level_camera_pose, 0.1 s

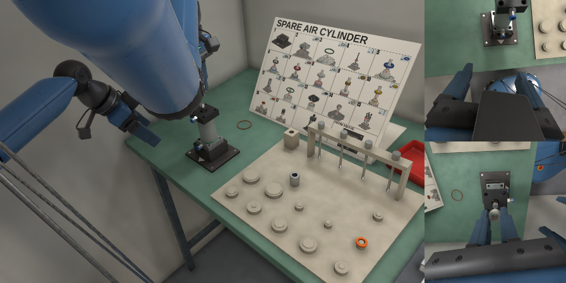R -98 409 746, 0 100 0, -64 0 -77, 21. L -236 476 679, 45 86 22, 45 0 -89, 80. Base. Camera 1431, -10 61 78, 99 15 0
R476602436500600500436500423021 L441619420545586522545500411080 B500500500

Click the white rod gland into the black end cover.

R476603436500600500436500423000
